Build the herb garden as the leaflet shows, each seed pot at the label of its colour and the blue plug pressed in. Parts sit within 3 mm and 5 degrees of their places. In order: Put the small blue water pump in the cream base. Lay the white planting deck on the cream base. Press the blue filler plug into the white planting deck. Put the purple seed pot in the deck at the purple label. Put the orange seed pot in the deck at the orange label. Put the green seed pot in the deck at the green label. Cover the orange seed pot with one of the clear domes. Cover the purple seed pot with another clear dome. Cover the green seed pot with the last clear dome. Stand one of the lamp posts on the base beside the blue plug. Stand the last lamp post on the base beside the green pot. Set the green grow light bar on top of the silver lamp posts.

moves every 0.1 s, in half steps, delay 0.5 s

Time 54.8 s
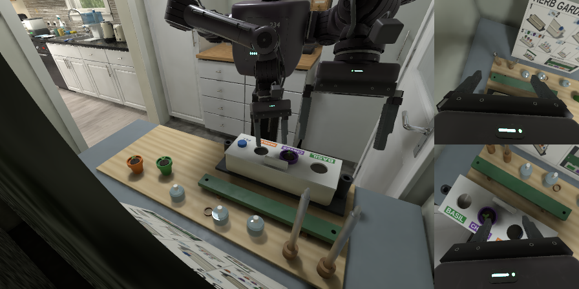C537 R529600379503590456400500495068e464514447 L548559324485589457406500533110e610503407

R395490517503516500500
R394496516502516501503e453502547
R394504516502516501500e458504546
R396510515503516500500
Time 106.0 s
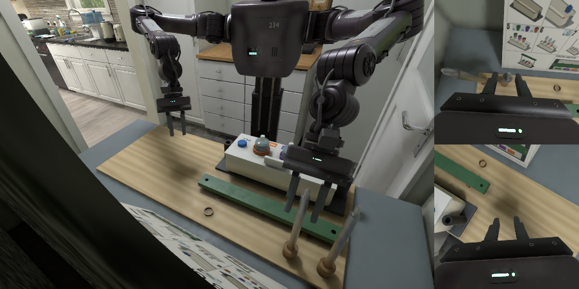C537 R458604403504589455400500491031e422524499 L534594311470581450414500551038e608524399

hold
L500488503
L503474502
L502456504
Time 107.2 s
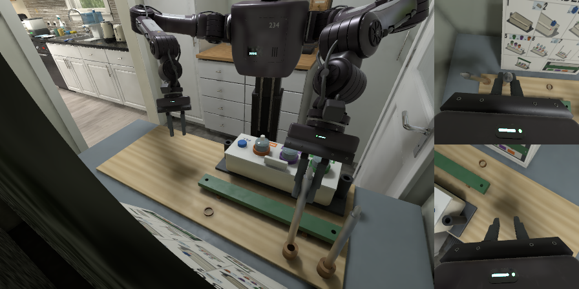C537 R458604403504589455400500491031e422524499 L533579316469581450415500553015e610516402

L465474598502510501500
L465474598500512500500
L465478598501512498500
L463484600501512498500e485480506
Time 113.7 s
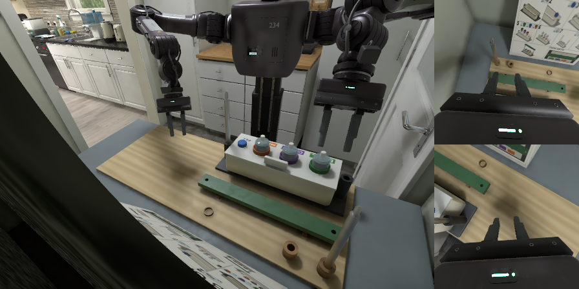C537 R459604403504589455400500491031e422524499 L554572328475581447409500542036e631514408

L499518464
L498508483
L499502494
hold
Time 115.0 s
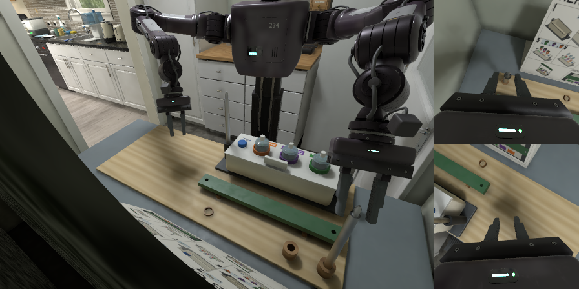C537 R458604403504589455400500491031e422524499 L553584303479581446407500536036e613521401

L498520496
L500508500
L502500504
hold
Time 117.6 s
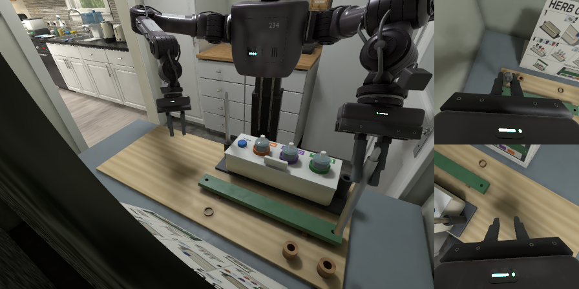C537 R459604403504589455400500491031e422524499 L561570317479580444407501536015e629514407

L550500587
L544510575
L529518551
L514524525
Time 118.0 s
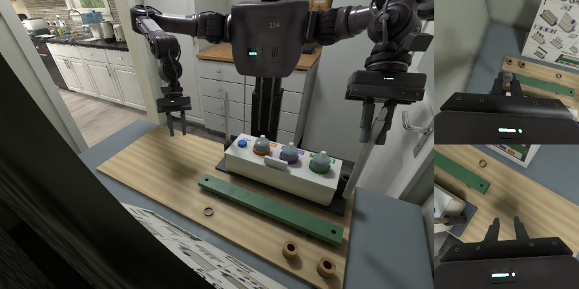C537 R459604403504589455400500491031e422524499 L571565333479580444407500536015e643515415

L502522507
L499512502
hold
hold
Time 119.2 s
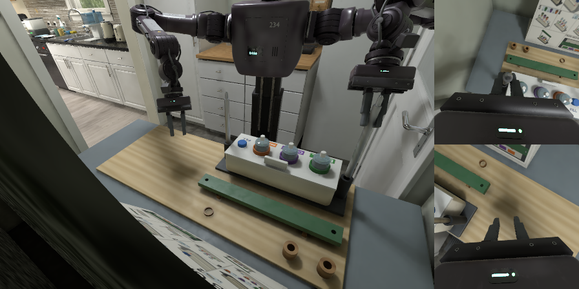C537 R459604403504589455400500491031e422524499 L582570352479581445407500536015e659523428

L505518506
L502520504
L500524503
L500526503
L500528503
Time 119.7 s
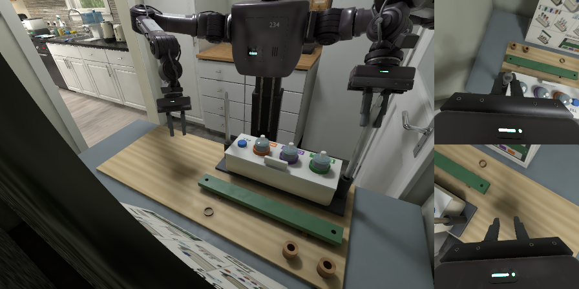C537 R459604403504589455400500491031e422524499 L582571352479581445407500536015e659523428

L499530504
L500528503
L500522503
L500512503
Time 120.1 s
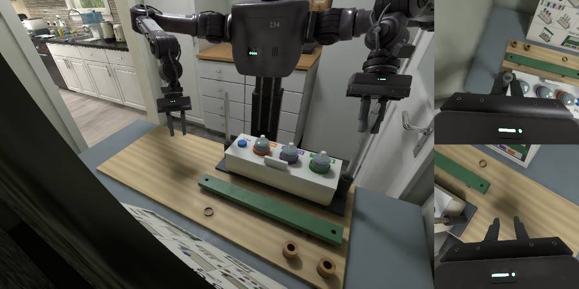C537 R459604403504589455400500491031e422524499 L583576352479581445407500536015e660525428

hold
hold
L500500503502500501518
hold
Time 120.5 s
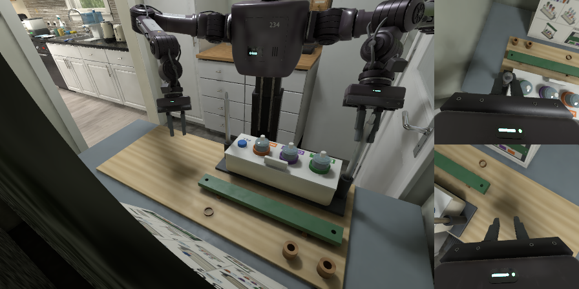C537 R459604403504589455400500491031e422524499 L583582352479581445407500536015e661527429

hold
hold
hold
hold
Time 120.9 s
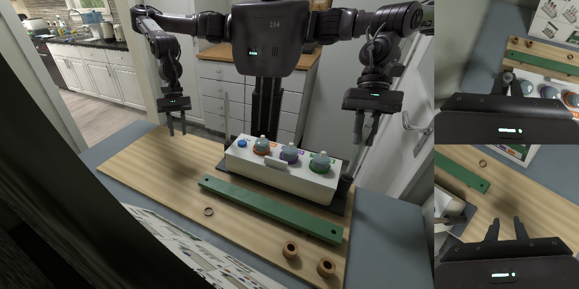C537 R459604403504589455400500491031e422524499 L583584352479581445407500536015e661528429

L502490507
L505476516
L505464531500504500500
L503456550500512500500
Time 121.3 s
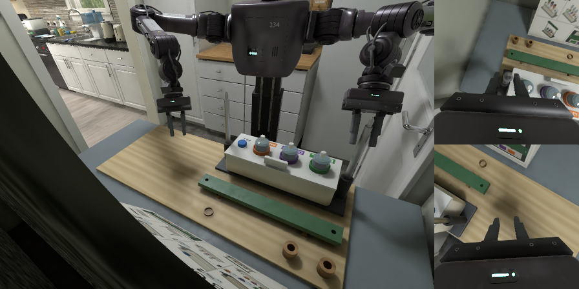C537 R459604403504589455400500491031e422524499 L583584353479581445407500536033e661528429

L496460559498520499500
L486478562500530500500
L475494554500536500503
L469500539499536502500
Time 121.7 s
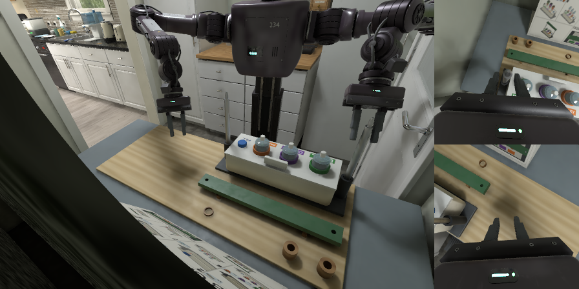C537 R459604403504589455400500491031e422524499 L583581355479581445407500536033e662528430

L463500527499538502506
L460498517500538500500
L457498511500536500504
L455498507500536503500e484478481
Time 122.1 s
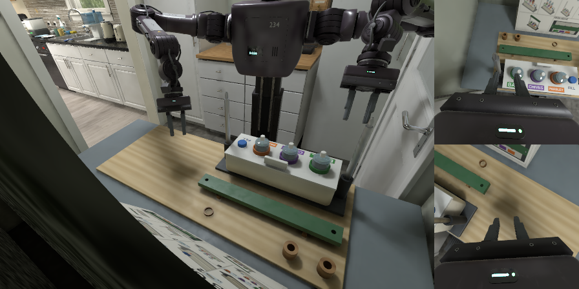C537 R459604403504589455400500491031e422524499 L581575368467581450417500555033e667532437

L455498504500538503504e482476477
L454498501499538502500
L454500498500536500505
L454498495500536500500
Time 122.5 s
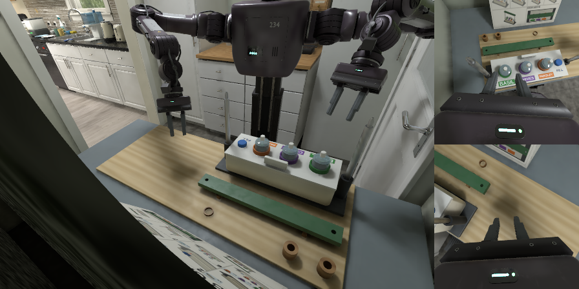C537 R459604403504589455400500491031e422524498 L573575372456580460433500574043e667532437

L454498495499538502505
L454500495499538502500
L452502494499536502504
L453508493502536501500
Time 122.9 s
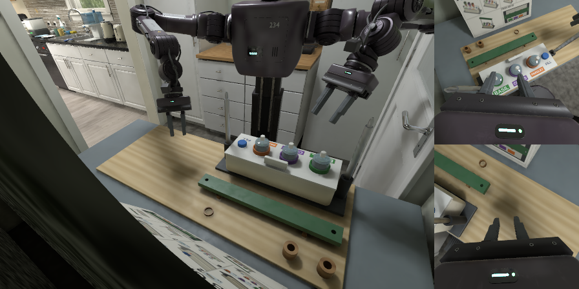C537 R459604403504589455400500491031e422524499 L562575372445580476459500591052e662526430

L453512490502536501504
L452518484499536502500
L452530481499536502503
L449544475500536500500
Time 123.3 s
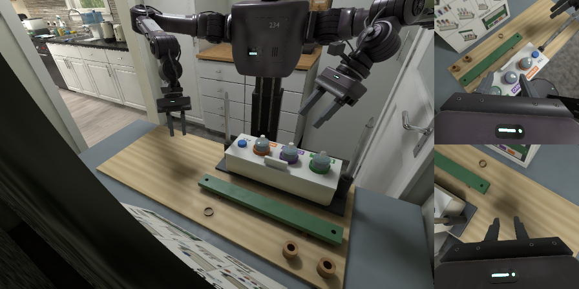C537 R459604403504589455400500491031e422524499 L551575370440580492487500599061e653522422

L449558467500534500500
L454574461499528502500
L458582459499522502500
L461582459499520502500
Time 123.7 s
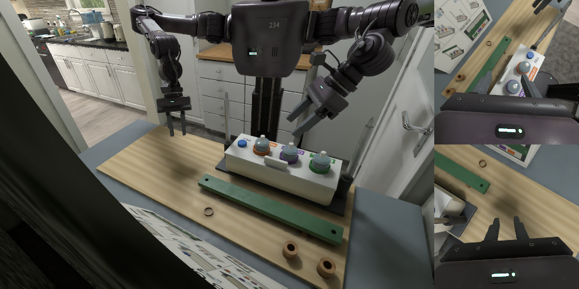C537 R459604403504589455400500491031e422524499 L540580366440579510515500599068e640519412

L465578459499520502500
L469570465500518500500
L475554474500514500500
L483534482497508500500
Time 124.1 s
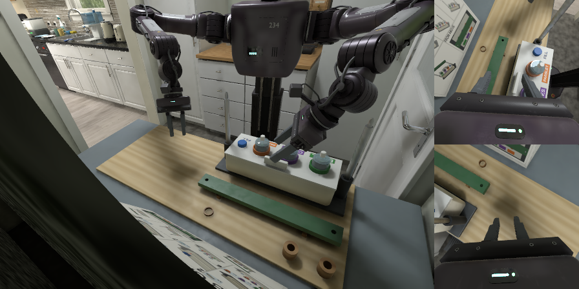C537 R458604403504589455400500491031e422524499 L531593359443579522535499594068e624520404

L493518490497504500500
hold
hold
hold
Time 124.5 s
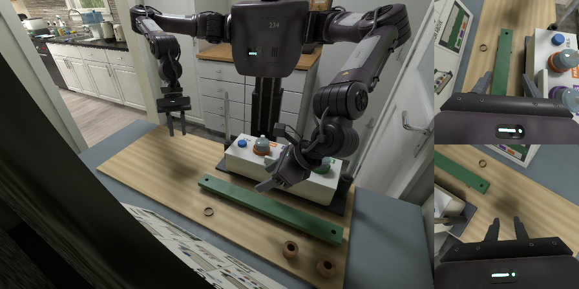C537 R458604403504589455400500491031e422524499 L522611350447579532550499586068e597531398

hold
hold
hold
L505500504
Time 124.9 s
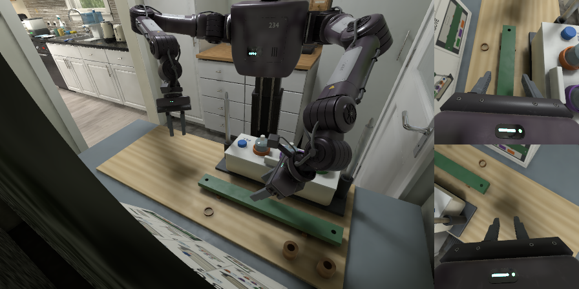C537 R458604403504589455400500491031e422524499 L521614348448579532552500585068e592534398

hold
L505500504
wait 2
L503508502498500496500
L504520501494500491500
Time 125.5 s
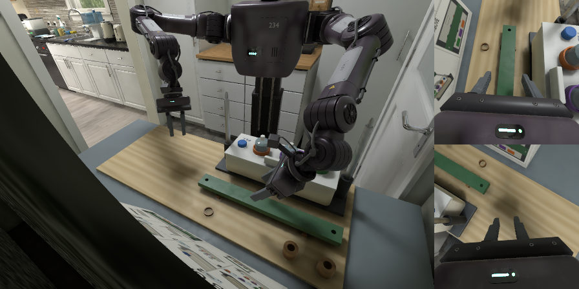C537 R458604403504589455400500491031e422524499 L521614348447579532552500586068e593534398

L506534502489500484500
L509546502487500478500
L506554502488500479500
L506556502489498482500
L506546502491500488500
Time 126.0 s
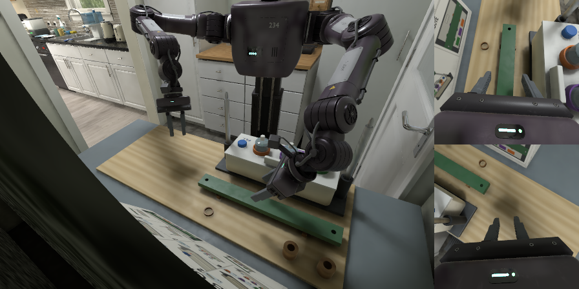C537 R458604403504589455400500491031e422524499 L521615348449580531552500586068e591534398

L504530501
L504514501498500499500
hold
L504498505
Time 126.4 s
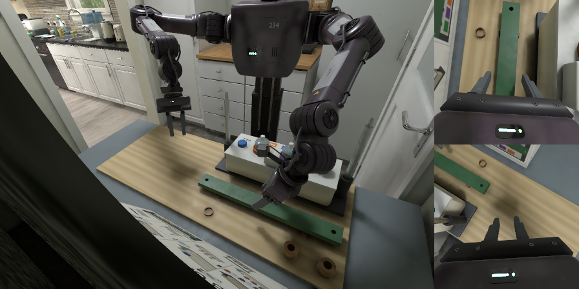C537 R458604403504589455400500491031e422524499 L522626347462589524552499586068e585536399

L504498505500500500460
L502498504500500500460
L503498502500500500460
hold
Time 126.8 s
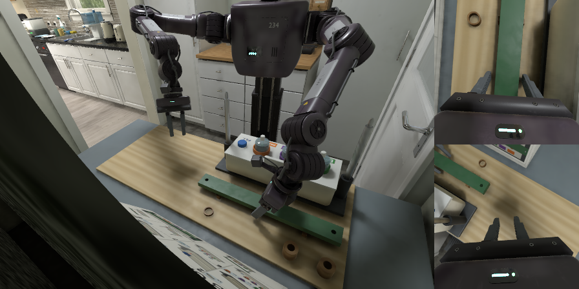C537 R458604403504589455400500491031e422524499 L522632347465591521552500586068e583538400

L502498504500500500460
L502498504499500502490
L502496504499500502490
L503482502500500500490
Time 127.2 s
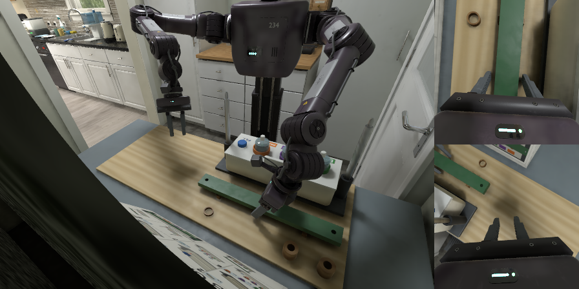C537 R458604403504589455400500491031e422524499 L522632347466591521552500586062e583538400

L503464502
L506440505
L510424510
L512408517
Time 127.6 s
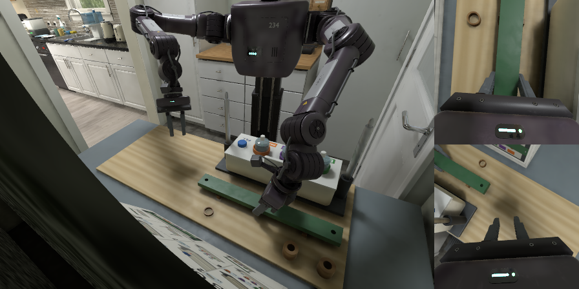C537 R458604403504589455400500491031e422524499 L522632347465591521552500586048e584538400

L517400525
L519394529502500501500
L519394529
L519394529
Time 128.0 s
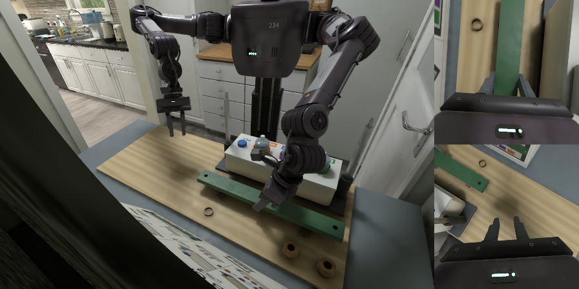C537 R458604403504589455400500491031e422524499 L522626347466592521552500586047e586533399

L519396529
L519396529
L519396529
L519398534
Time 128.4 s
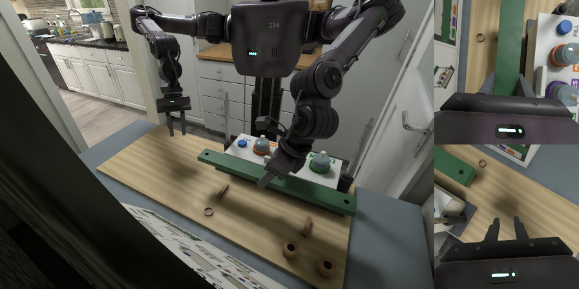C537 R458604403504589455400500491031e422524499 L525605352465591521552500586047e595518401

L526402542
L536422559
L545446573
L547476575
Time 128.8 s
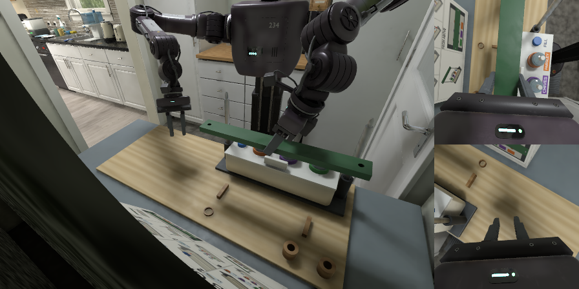C537 R458604403504589455400500491031e422524499 L529579358465591521552500586047e604501407

L540502564
L524520538
L508526513
L500516503
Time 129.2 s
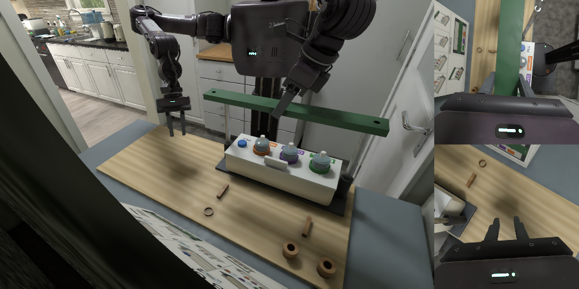C537 R458604403504589455400500491031e422524499 L534562367465591521552500586047e612494413

hold
L502498504
hold
hold
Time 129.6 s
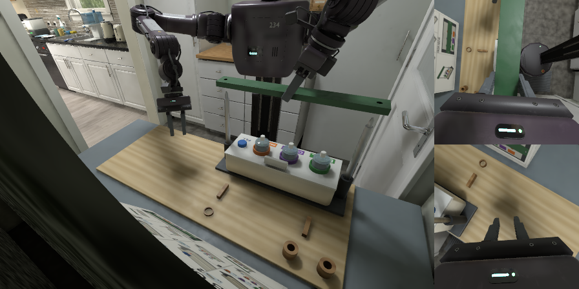C537 R459604403504589455400500491031e422524499 L542562380465591521552500586047e626495417

hold
L500504500
L500512500
L500516500
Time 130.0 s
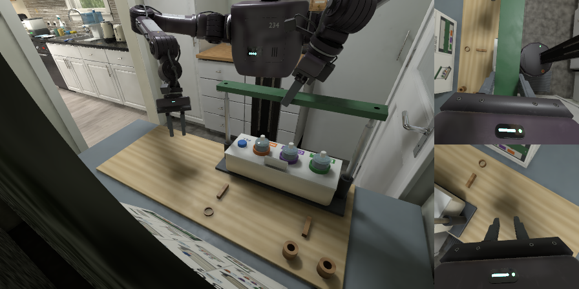C537 R458604403504589455400500491031e422524499 L542564380465591521552500586047e626495417

L502516501
L502516504
L502518504
L503518502
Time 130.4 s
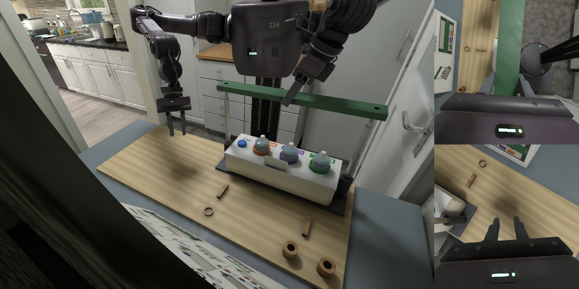C537 R458604403504589455400500491031e422524499 L542565379465591521552500586047e626496416

L502514501
L502508501
hold
hold
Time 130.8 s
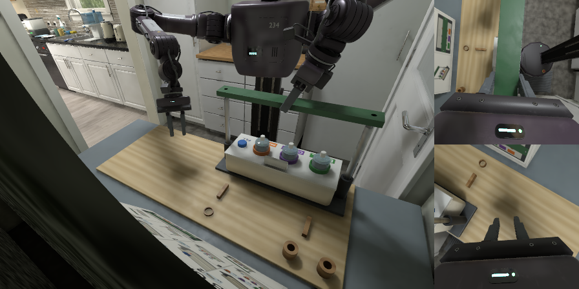C537 R459604403504589455400500491031e422524499 L542569379465591521552500586047e627497415

L500502503500500500518
hold
hold
L503502502
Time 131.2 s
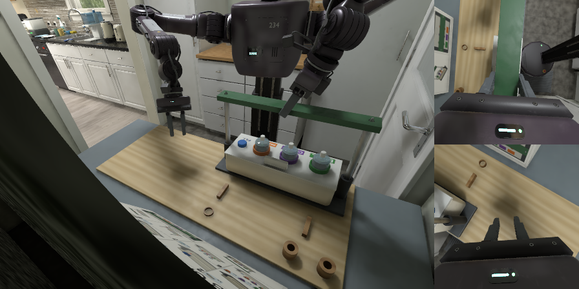C537 R458604403504589455400500491031e422524499 L542572379465591521552500586048e627498414

hold
hold
L503490502
L504478501
L512466504500496500500
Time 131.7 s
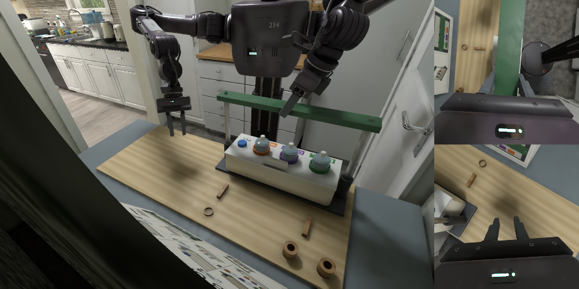C537 R458604403504589455400500491031e422524499 L541572379465591521552500586050e626498414

L522454511500490500500
L537454525500484500506
L552466541500476500500
L560478550500470500510
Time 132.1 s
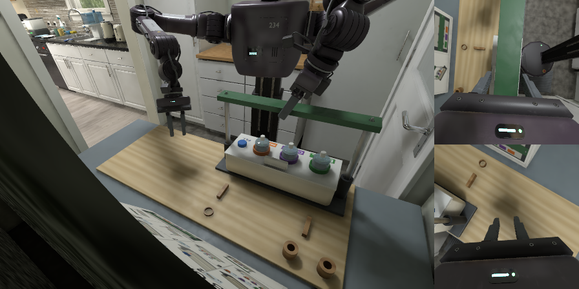C537 R458604403504589455400500491031e422524499 L542572379465591521552500586065e627498414

L559482551500468500500
L553484547500472500513
L543486539500476500500
L533488529501482498500
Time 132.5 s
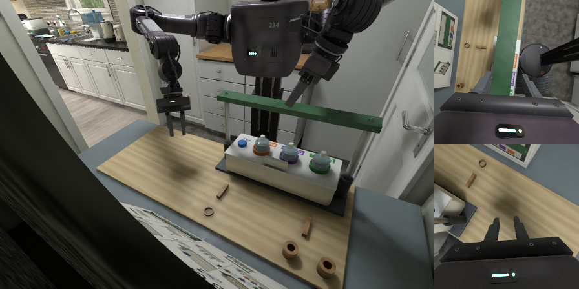C537 R458604403504589455400500491031e422524499 L547562383463591518543500590065e637497421

L522492521501488498500
L512496514
L505498506500498500500
hold
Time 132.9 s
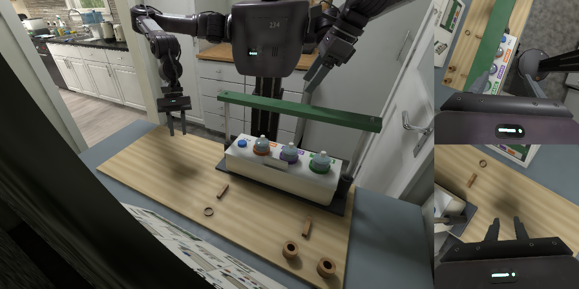C537 R459604403504589455400500491031e422524499 L559559392460591510524500597078e650503428

L500498503
hold
hold
hold
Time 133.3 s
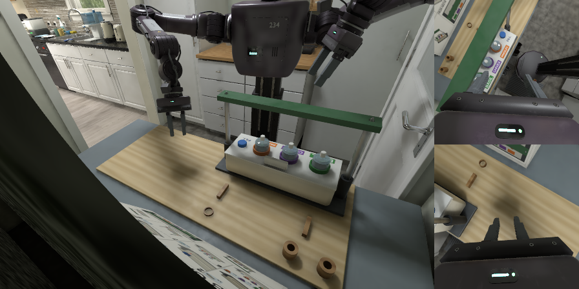C537 R459604403504589455400500491031e422524499 L564557396460591506514500599078e656507432

L499498502
hold
hold
hold
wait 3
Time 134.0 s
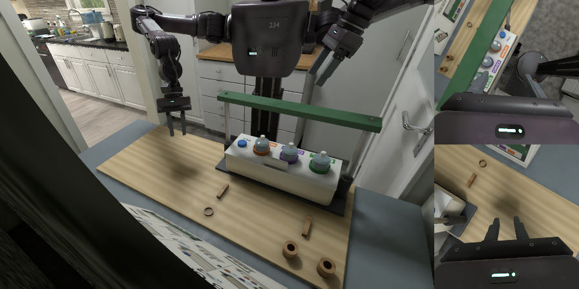C537 R459604403504589455400500491031e422524499 L564557396460591506514500599078e656507432

hold
hold
hold
hold
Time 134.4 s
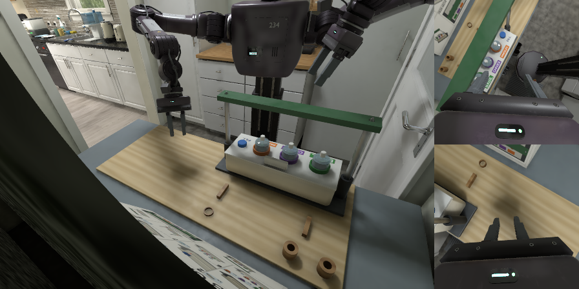C537 R459604403504589455400500491031e422524499 L564557396460591506514500599078e656507432

hold
hold
hold
hold
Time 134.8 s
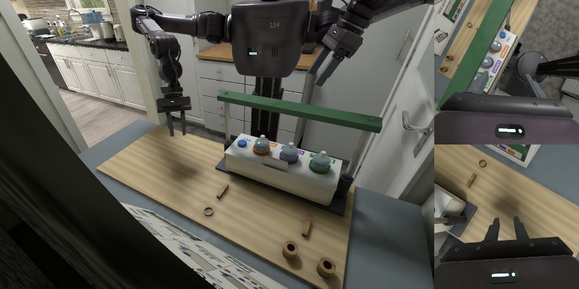C537 R459604403504589455400500491031e422524499 L564557396460591506514500599078e656507432

done
